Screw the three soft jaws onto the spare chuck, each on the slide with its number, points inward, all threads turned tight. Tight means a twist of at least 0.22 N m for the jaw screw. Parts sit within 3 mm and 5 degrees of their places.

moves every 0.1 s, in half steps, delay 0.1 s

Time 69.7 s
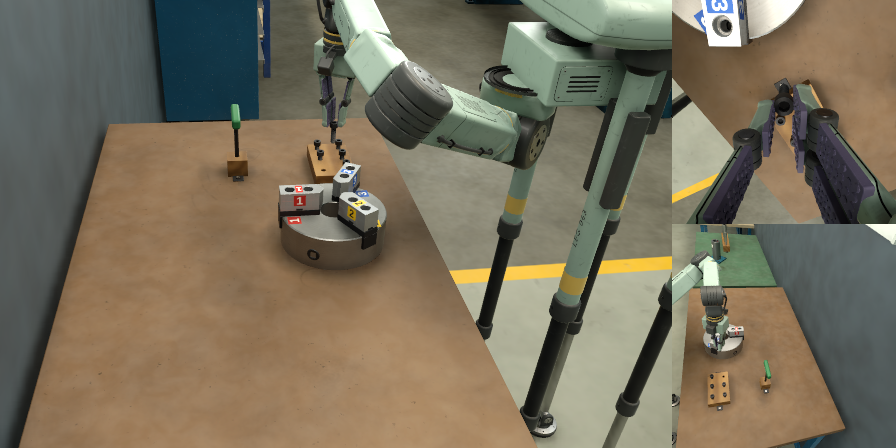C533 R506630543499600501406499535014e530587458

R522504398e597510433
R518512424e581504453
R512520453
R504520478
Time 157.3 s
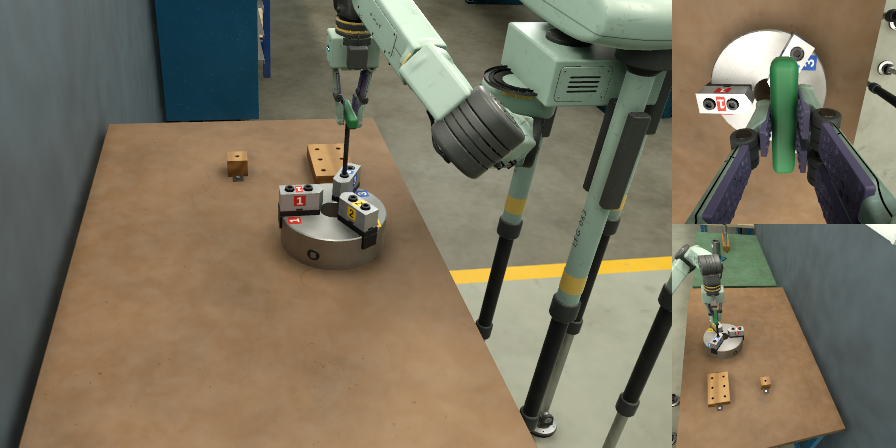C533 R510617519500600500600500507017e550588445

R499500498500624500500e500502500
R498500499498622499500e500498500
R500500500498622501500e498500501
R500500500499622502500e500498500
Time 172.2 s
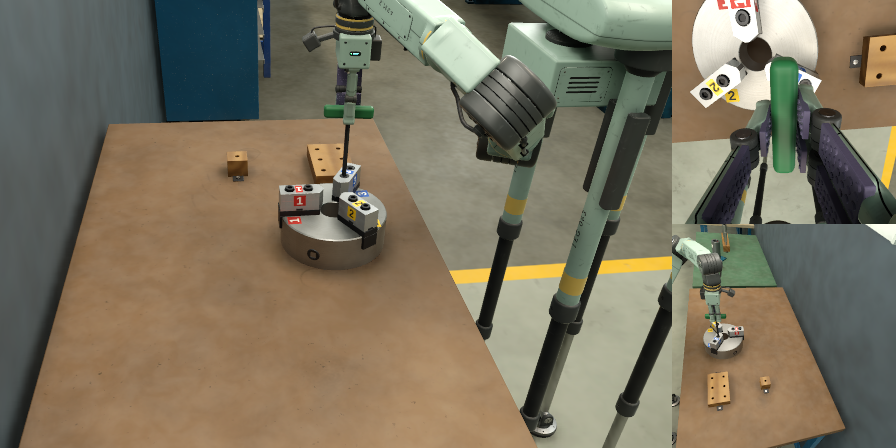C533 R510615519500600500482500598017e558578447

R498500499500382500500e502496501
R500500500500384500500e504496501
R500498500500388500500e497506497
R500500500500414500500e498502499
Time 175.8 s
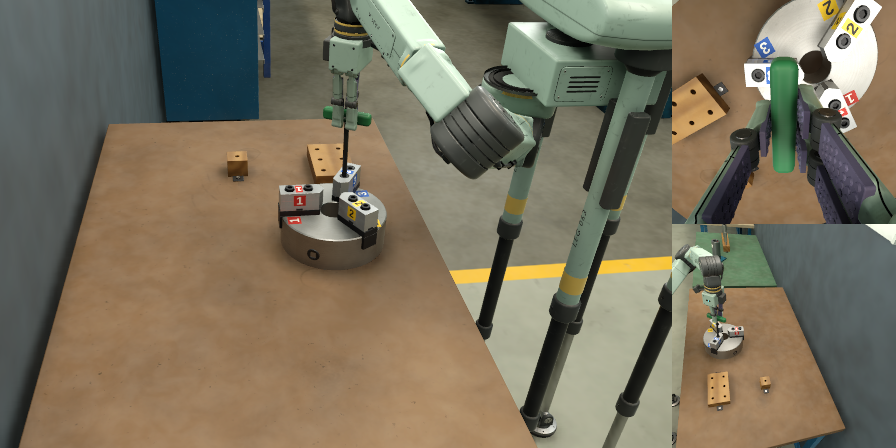C533 R510618519500600500460500408017e550588445

R500500500500536500500
R498500499500532500500
R500500500500528500500
R498500499500518500500
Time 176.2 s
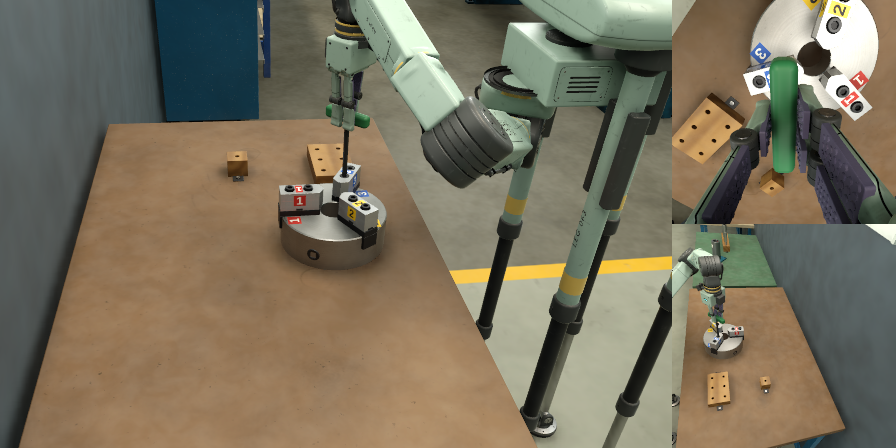C533 R510618519500600500439500420017e547592444

hold
hold
R500488500500494500500e508486500
R500478500500480500500e515470505
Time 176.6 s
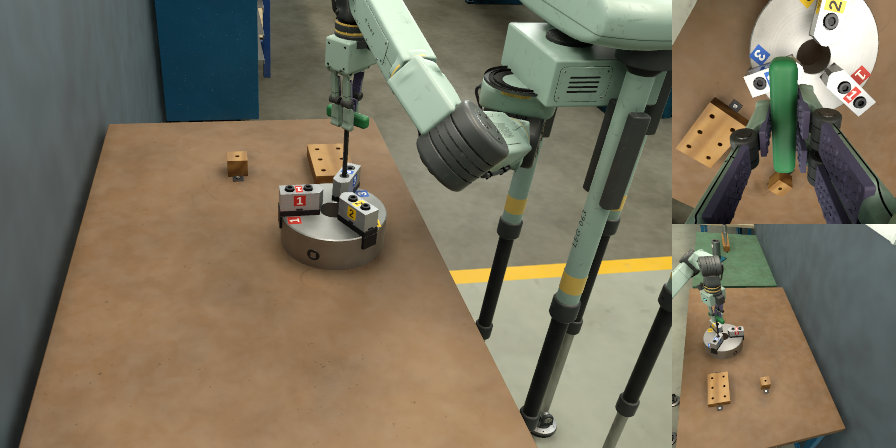C533 R510618519500600500436500423017e546593445

R500470500500442500500e536446506
R500478500499406502500e556430508
R501492496500384500500e572426509
R502498492502384501500e553456505
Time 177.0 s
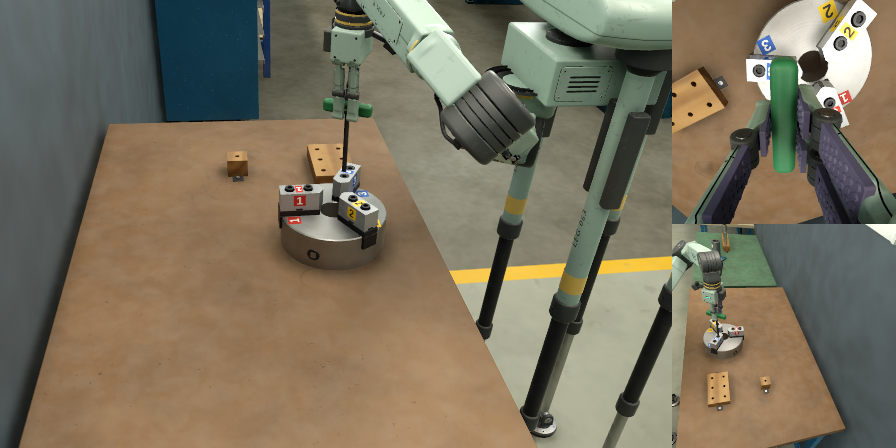C533 R510613519500600499479499402017e553583446

R501498488502382501500e530486498
R503500484502382501500e517502492
R502500480500382500500e519502491
R504500478500382500500e529494494
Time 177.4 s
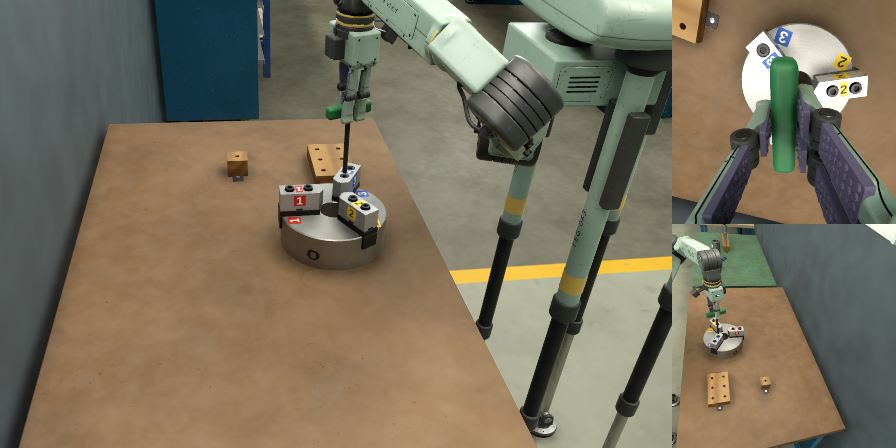C533 R510613516500600500559500420017e561578446

R504500474500382500500e531496495
R504500472500382500500e528502491
R504500472500382500500e522508490
R504500472500382500500e522508490
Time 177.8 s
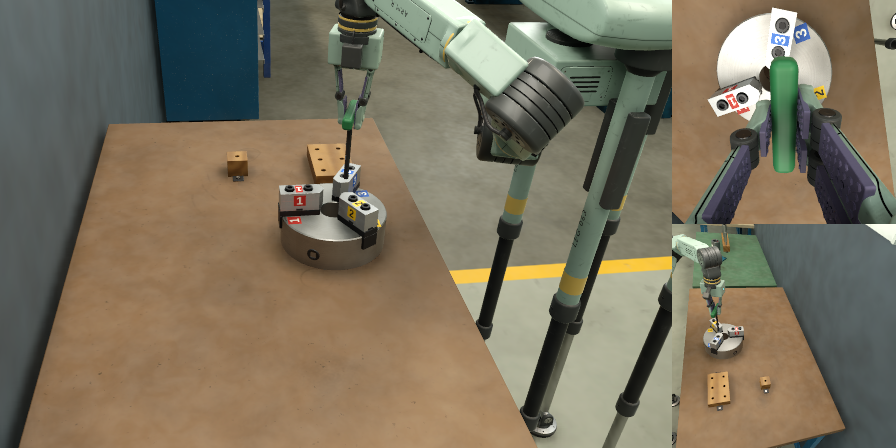C533 R511613511500600500600500491017e566578444

R507498471500380500500e516516488
R507498471500380500500e516516488
R504500472500384500500e517510491
R504500474500380500500e523502494
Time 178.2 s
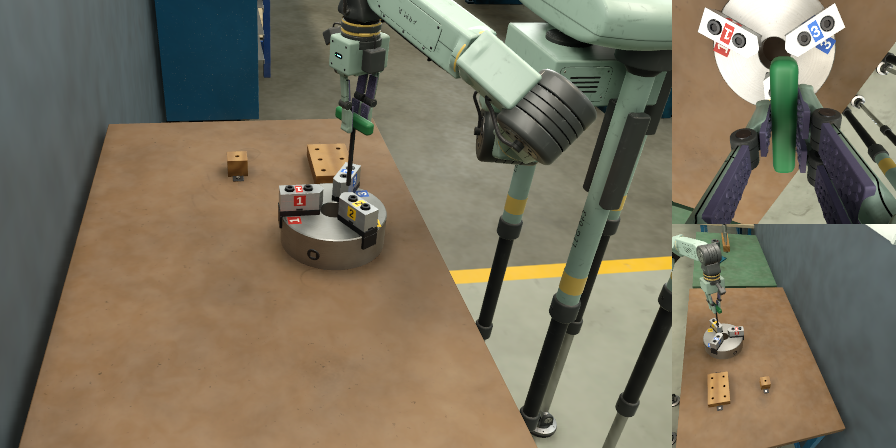C533 R512613505500600500572500569017e570580442

R505500476500380500500e518506495
R504500478500384500500e514508496
R501498482500384500500e514504496
R503498484500382500500e513500498
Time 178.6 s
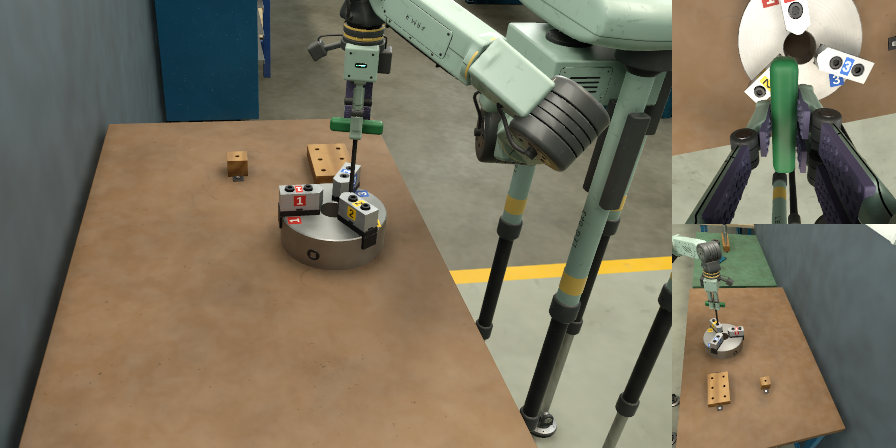C533 R513613500500600500495500600017e574582441

R503500488500382500500e507502498
R502500492500384500500e503504497
R499500498500384500500e500500500
R500500500500382500500e501498502
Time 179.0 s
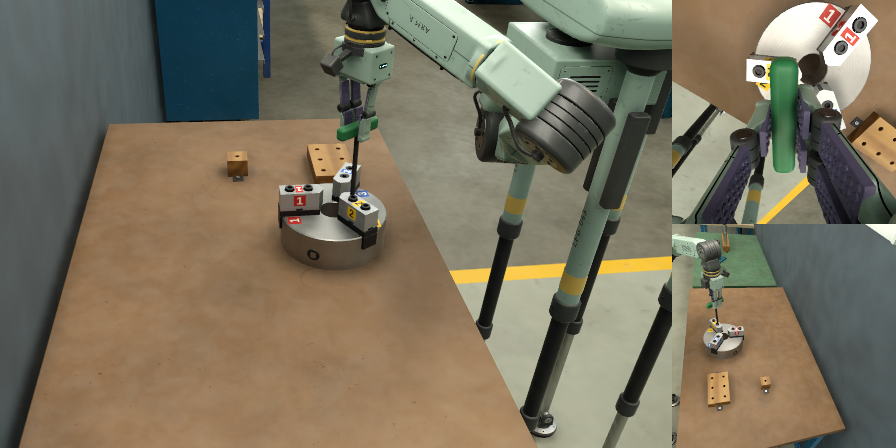C533 R513613498500600500422500563017e576582440

R500502500500380500500e504498501
R500504500500388500500e501502498
R500504500500430500500
R500502500500474500500
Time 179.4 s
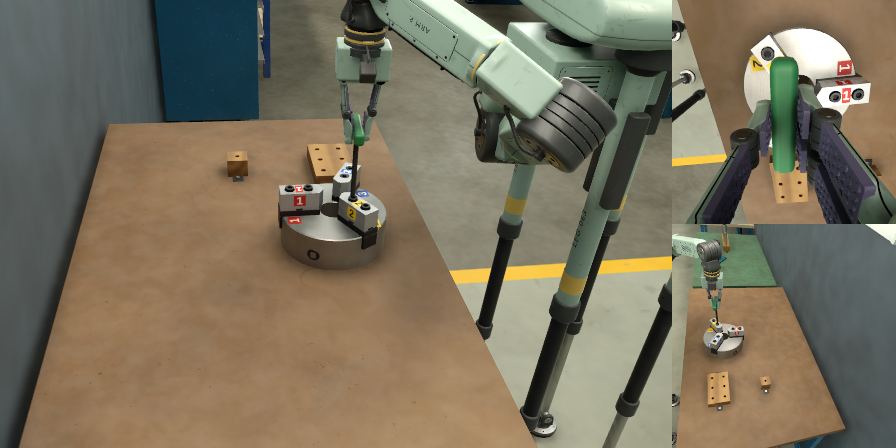C533 R513614498500600500401500488017e577582440

R500500500
hold
R500502500
R500508500
R502512501e497510495
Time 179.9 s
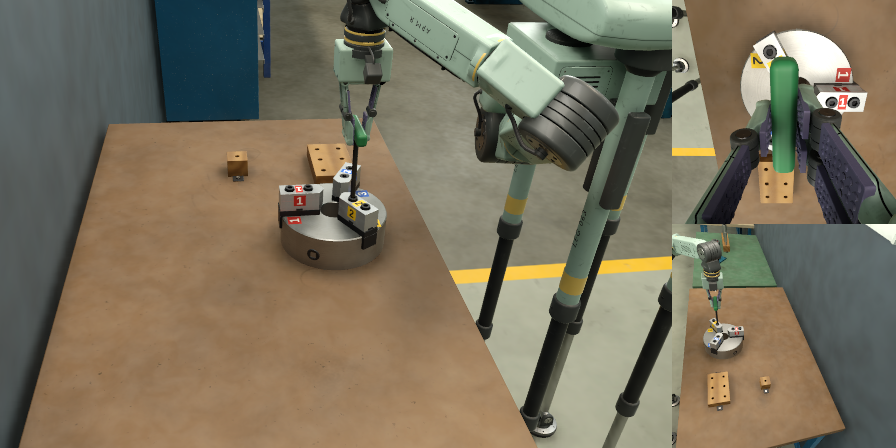C533 R513614498500600500401500483017e577582440

R502510501
hold
R500500500
hold
R500500500501506498500
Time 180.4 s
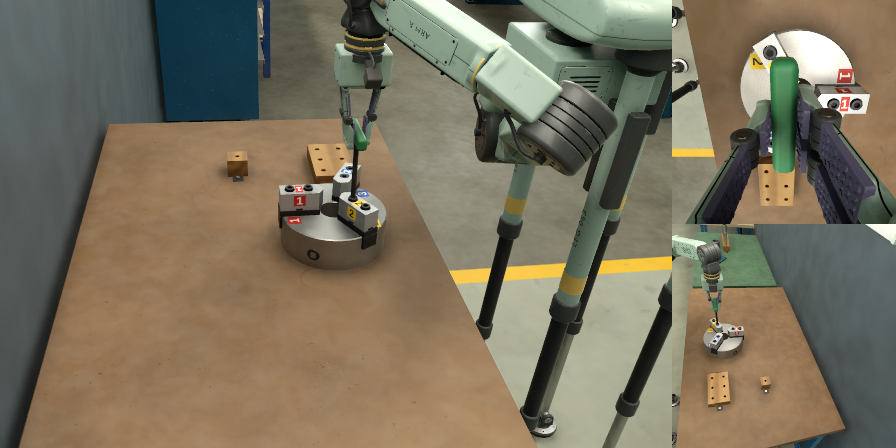C533 R514616498500600500401500483017e577583440

R500500500500546500500
R500500500500588500500e472534488
R500500500500612500500e479524492
R500500500500616500500e494506498
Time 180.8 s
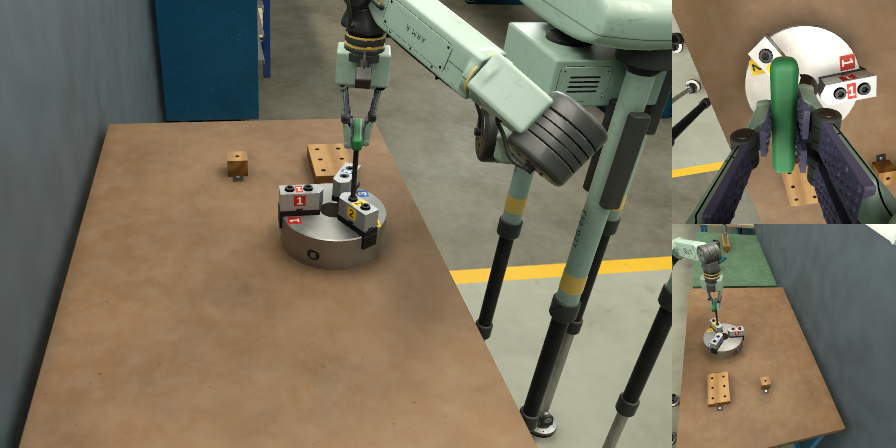C533 R514616498500600500401500514017e573587438

R500500500500616500500e504496501
R500500500500616500500e498504499
R500500500500618500500e499506498
R501500498500616500500e502500499
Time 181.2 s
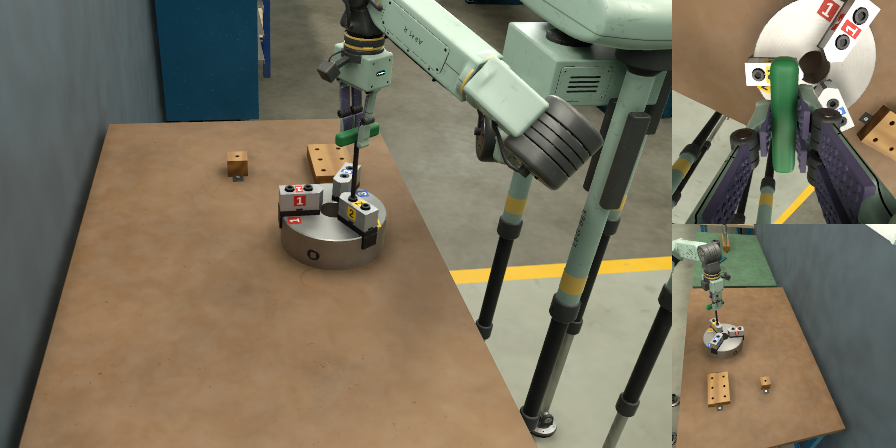C533 R514616498500600500444500583017e573588438

R501500498500618500500e508494500
R500500500499618502500e502500499
R500500500499616502500e498504499
R500500500500614500500e502498501
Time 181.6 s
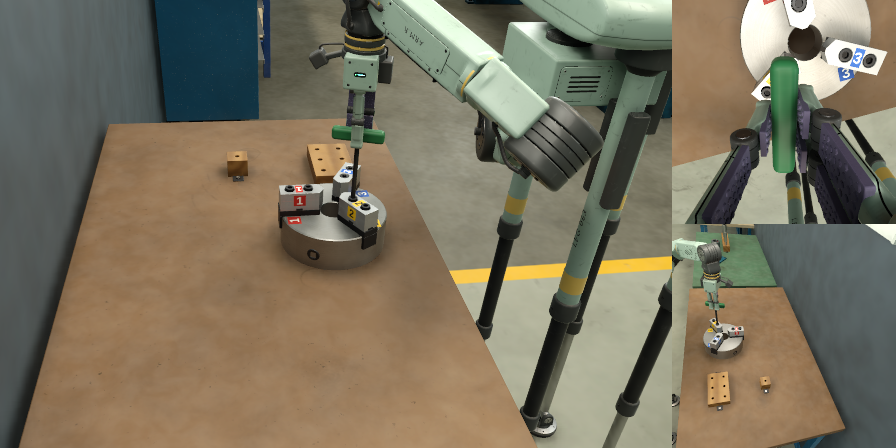C533 R514616498500600500525500597017e573588438

R501500498500616500500e506496502
R501500498499618502500e506496502
R501500498499616502500e501504498
R498500499500618500500e498502499
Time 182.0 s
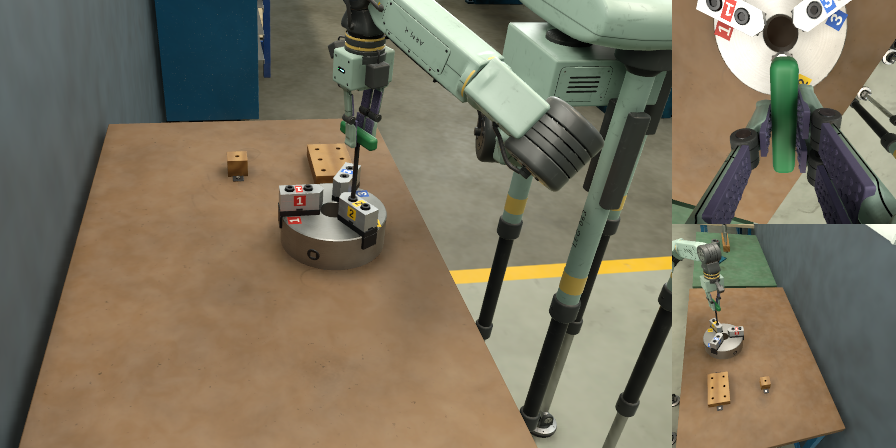C533 R514616498500600500588500548017e573588438

R498500499500616500500e501496502
R498500499500618500500e496504499
R498500499499618502500e496504499
R498500499499618502500e500500500
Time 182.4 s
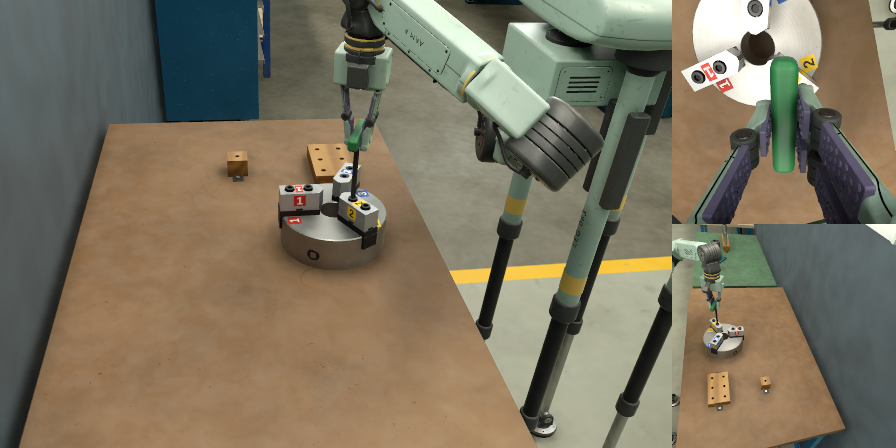C533 R514616497500600500594500467017e573588438

R498500499500616500500e506492502
R500500500500616500500e502498501
R500500500499616502500e500502500
R500500500498618501500e498502499
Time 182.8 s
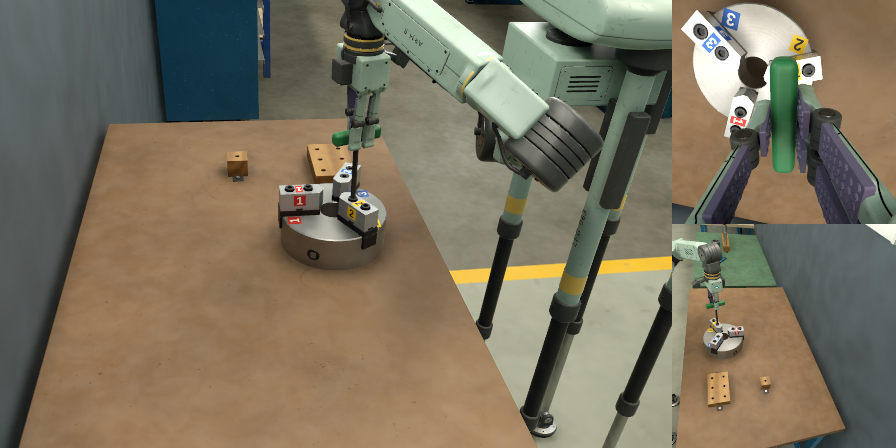C533 R513616497500600501538500408017e573588438

R498500501498616499500e476520495
R498500501498608499500e469530493
R498492501500560500500e484512497
R500486500501504502500e512486503
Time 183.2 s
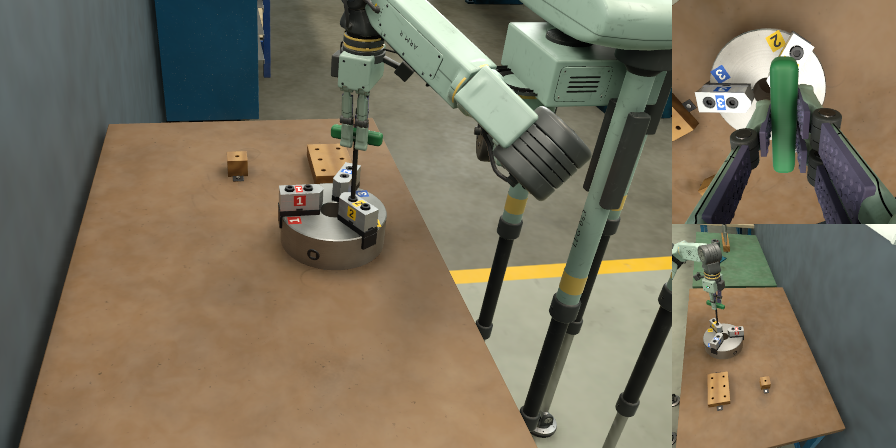C533 R513616498500600500458500409017e569592437

R502488501499446502500e536458511
R500496500499406502500e553442518
R501498498500386500500e538460513
R501498498502382501500e517486505
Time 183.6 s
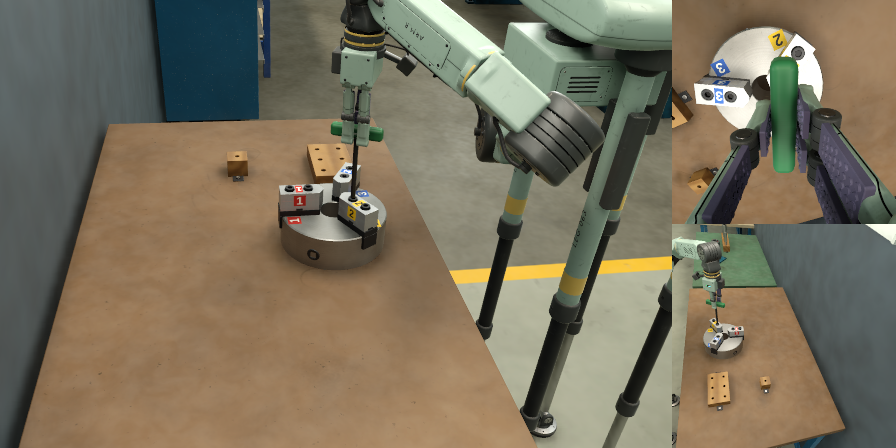C533 R513615498500600499484499401017e575584439

R501500498502384501500e506498500
R502500501502384501500e504496501
R502500501500382500500e500500500
R502500501500384500500e496504499
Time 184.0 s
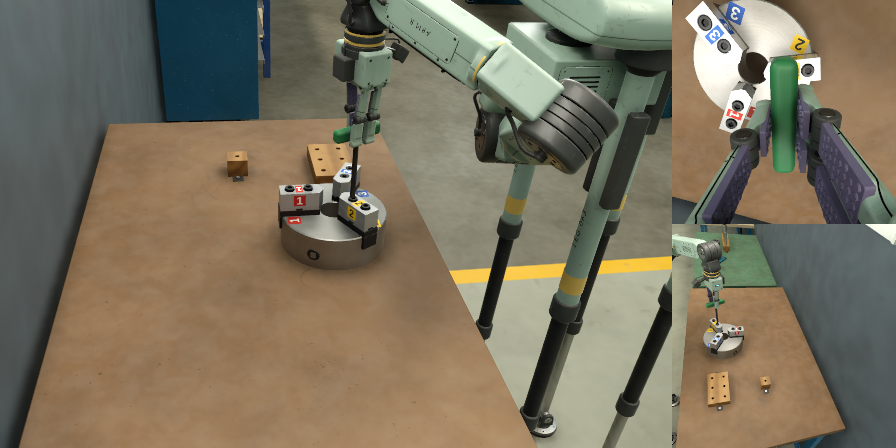C533 R514615497500600500564500423017e577582440

R500500500500384500500e498502499
R500498500500382500500e498502499
R502498501500382500500e498502499
R501500502500382500500e500500500
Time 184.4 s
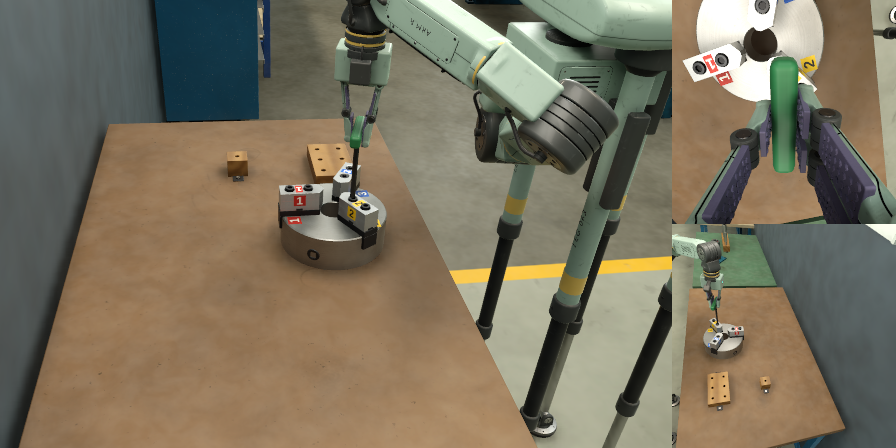C533 R514615497500600500600500495017e577583440

R499500502500380500500e504496501
R500500500500382500500e500500500
R500498500500380500500e499502498
R499500502500384500500e501500498
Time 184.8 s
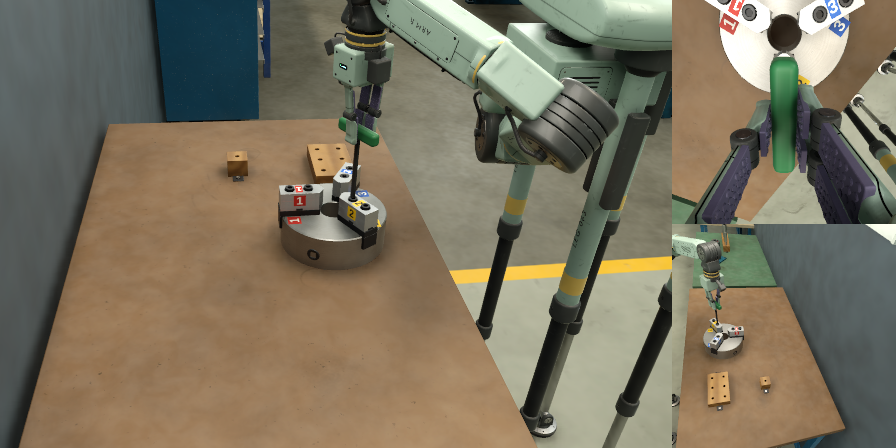C533 R514615498500600500569500573017e577582440

R499500502500382500500e502496501
R499500502500384500500e498502499
R500498500500384500500e498502499
R498500499500382500500e500500500
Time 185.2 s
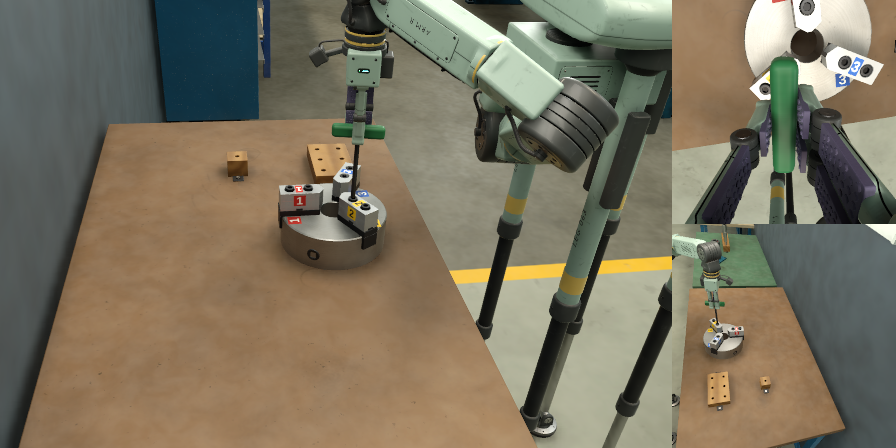C533 R514615498500600500492500600017e577582440

R498500499500380500500e496502499
R500500500500382500500e496504499
R500498500500382500500e499498502
R500498500500388500500e503494503
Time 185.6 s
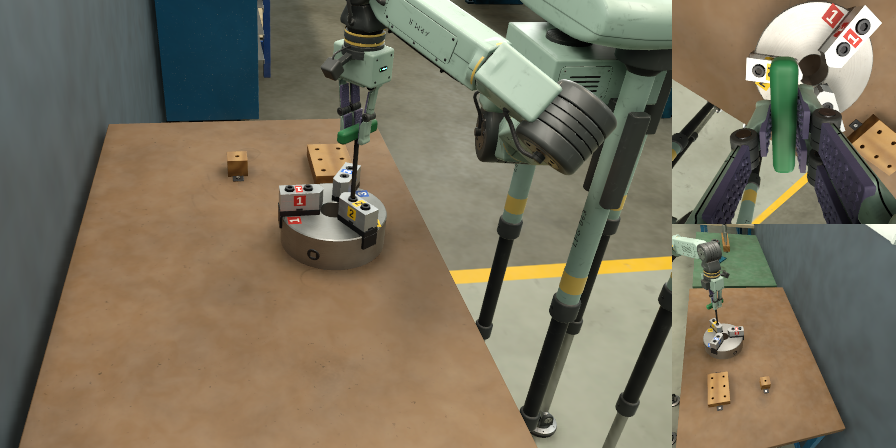C533 R513615498500600500420500560017e576583440

R498500499500414500500e501496502
R498502499500442500500e496504499
R500508500500472500500e493510496
R500512500500490500500e495510494
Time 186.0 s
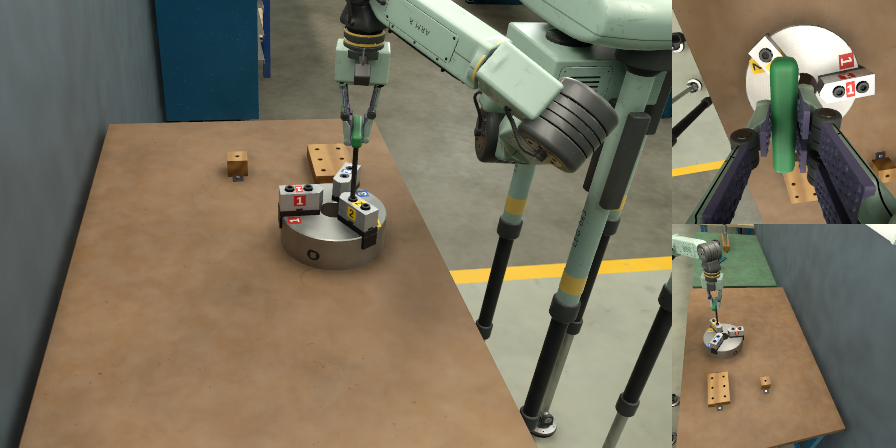C533 R513615498500600500400500501017e577582440

R500510500e499506498
Re500502500
hold
hold
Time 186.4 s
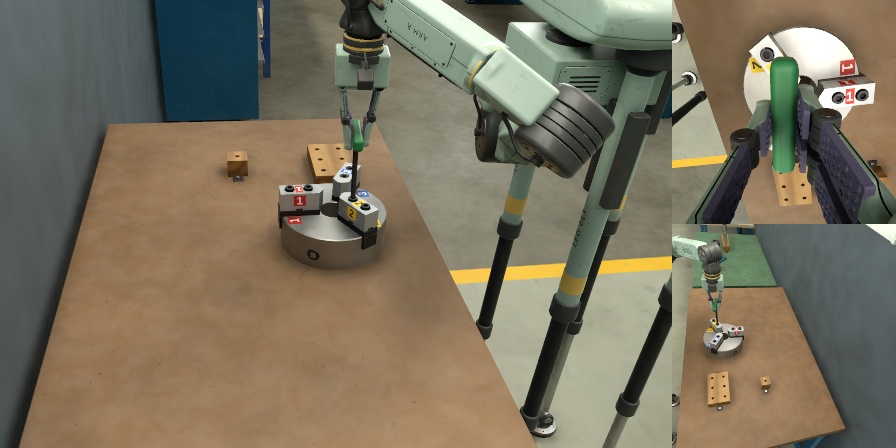C533 R513616498500600500400500497017e576584439

R500500500499548502500
R502500501499598502500e474534488
R500500500500622500500e483520493
R500500500500622500500e498504499
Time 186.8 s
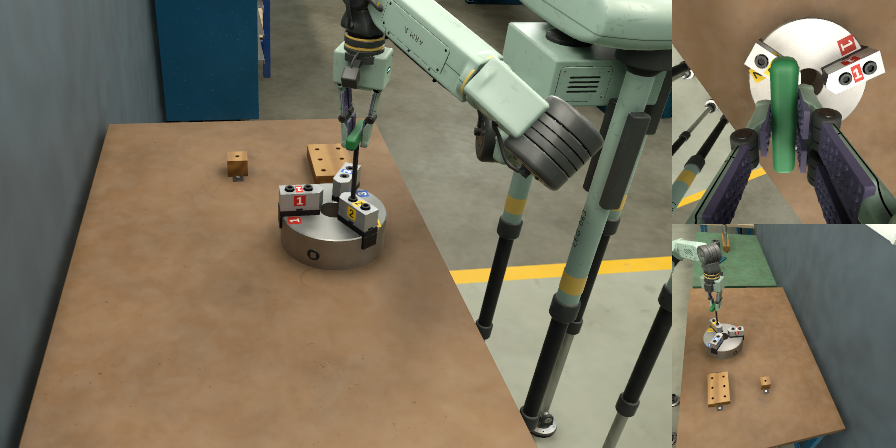C533 R514616498500600500408500540017e573587438

R500500500500622500500e502498501
R502500501500624500500e502500499
R501500498500626500500e501502498
R501500498499624502500e504500499
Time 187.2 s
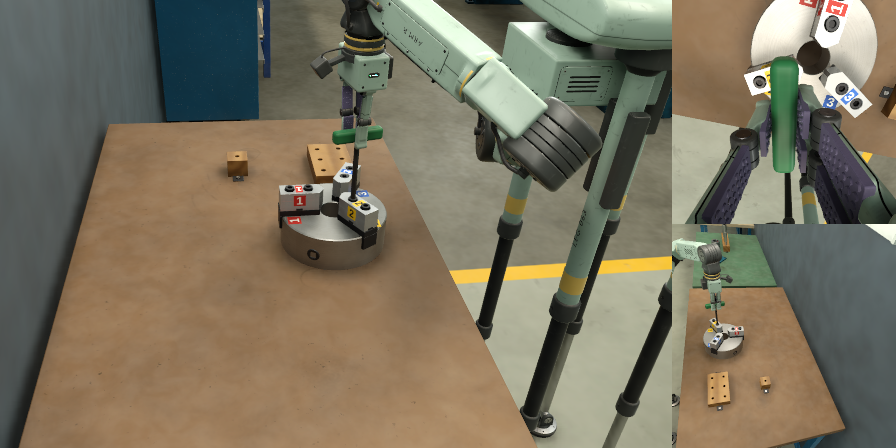C533 R514617498500600500473500596017e573588438

R501500498500622500500e504500499
R500500500499622502500e506496502
R500500500499624502500e502500501
R500500500500624500500e498502499
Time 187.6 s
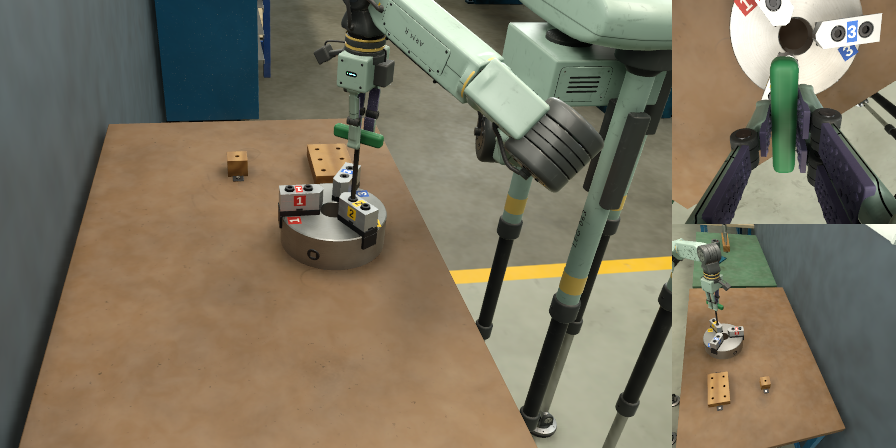C533 R514617498500600500557500582017e573588438

R499500498500624500500e502498501
R499500498500622500500e502498501
R498500499499620502500e498504499
R498500499499624502500e500500500
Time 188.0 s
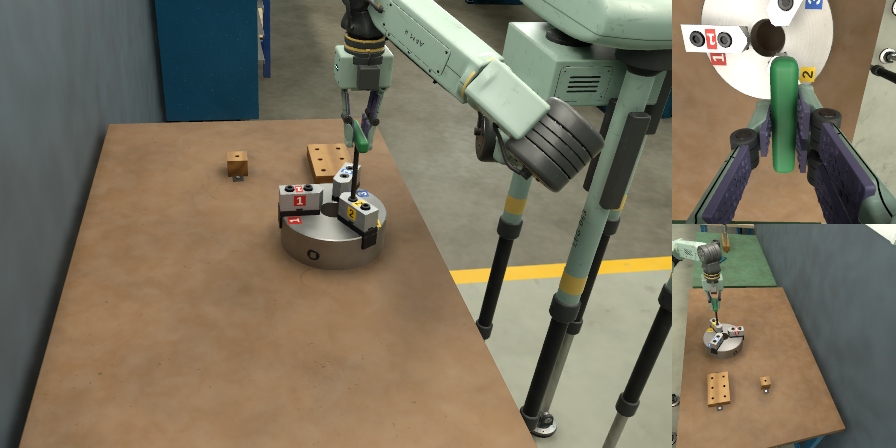C533 R514617497500600500600500508017e573588438

R498500499500622500500e500498500
R498500499500622500500e504494501
R500500500499624502500e504498501
R500500500499624502500e498504499
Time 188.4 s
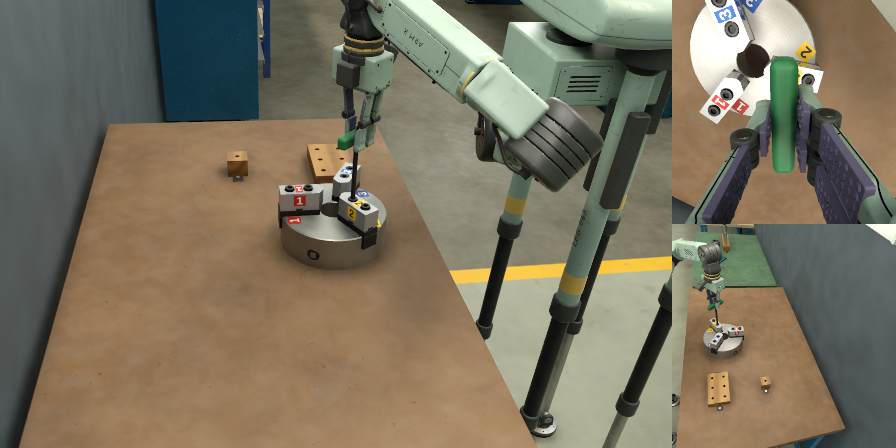C533 R513617497500600500570500428017e573588438

R498500499498624501500e500500500
R498500499498624501500e490506499
R498500501499624502500e487514496
R499500502500612500500e477526493
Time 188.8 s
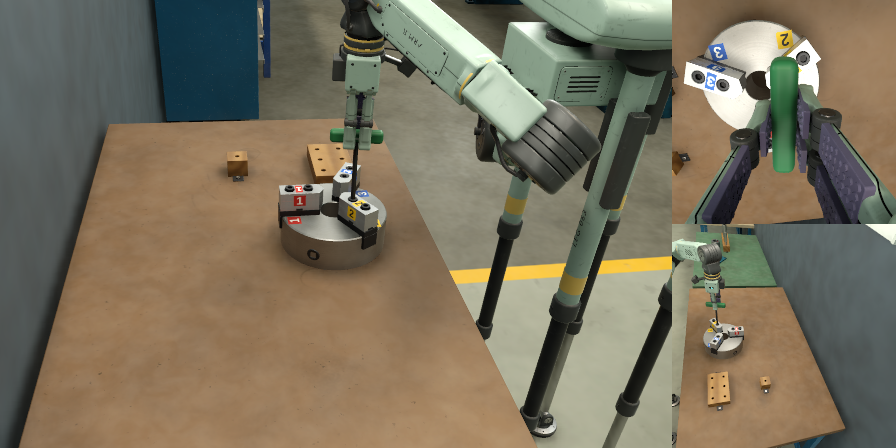C533 R513617497500600500488500401017e572589438

R499494502500564500500
R500486500500508500500
R500486500499446502500e532458512
R500494500499406502500e549444517
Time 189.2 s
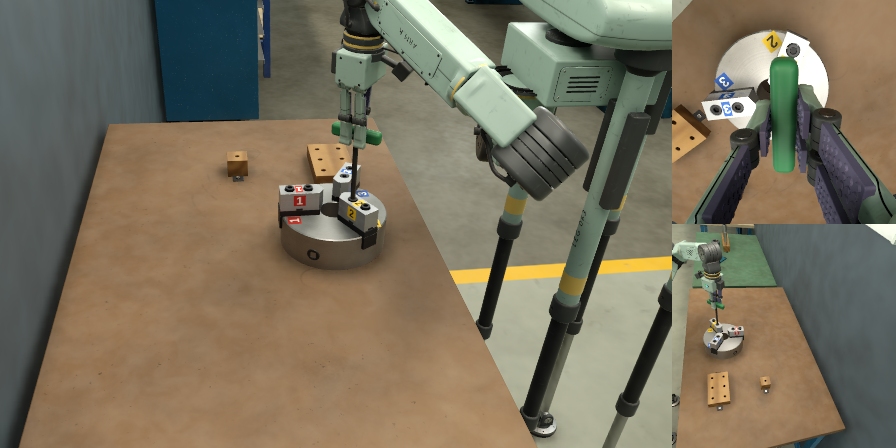C533 R513615498500600500457500410017e569591437

R502500499502386501500e544456515
R501500498502384501500e519484506
R501500498502384501500e504498501
R500500500500382500500e500500500
